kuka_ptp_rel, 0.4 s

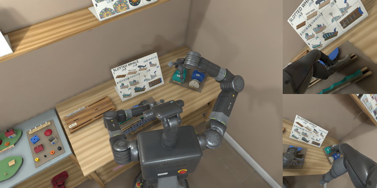R joints 113 38 -59 106 84 -114 64, 409 -158 516, 0 0 -100, 100 0 0, 96, tips 15 -12 123, 21 106 124, 4 106 125, -13 107 122, -28 104 102. L joints 64 16 -91 91 23 -90 103, 507 42 39, 8 3 -100, -92 -39 -9, 2, tips 15 -37 124, 24 -54 126, 6 -54 125, -10 -40 65, -21 -39 59. Torso joints 322. Base. Camera -367 140 1360, 62 -5 -79, -14 -99 -4

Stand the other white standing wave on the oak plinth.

R: PTP_REL {A1 -0.22, A2 0.11, A3 -0.04, A4 0.29, A5 -0.05, A6 0.11, A7 0.14}
L: PTP_REL {A1 3.02, A2 1.76, A3 1.20, A4 3.52, A5 2.84, A6 -2.68, A7 -1.07}
L: GRIP(0.3)
L: SET_thumb({thumb_x 1.1, thumb_y -5.7, thumb_z -2.5})
L: SET_index({index_x -0.3, index_y 3.2, index_z -0.8})
L: SET_middle({middle_x 0.0, middle_y 3.3, middle_z -1.4})
L: SET_ring({ring_x 0.0, ring_y 0.0, ring_z -2.8})
L: SET_little({little_x 0.2, little_y 0.0, little_z -2.6})
SET_torso({t1 1.7})
